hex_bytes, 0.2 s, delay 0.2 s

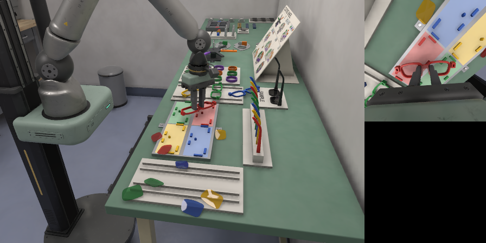R 43 471 895, -2 100 -5, -81 -4 -58, 21. Camera 522, -1 51 86, 100 3 0

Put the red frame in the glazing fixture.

85C79F807835816480D6D
